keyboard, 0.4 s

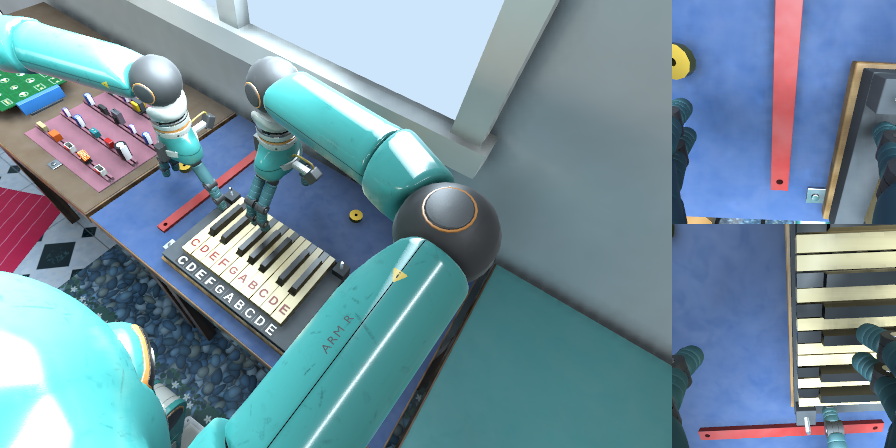R -63 526 416, -1 100 -2, -58 -2 -82, 112, tips 0 -69 145, 12 60 146, -12 59 147. L -245 571 483, -1 100 0, 81 1 -59, 126, tips 0 76 146, 12 -74 147, -12 -74 146. Base. Camera 619, 5 82 57, 100 -7 0

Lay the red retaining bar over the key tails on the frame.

R> d99 f32 w16 i1 x33 thumb 0 15 0 index 0 -15 0 middle 0 -14 0 L> f1
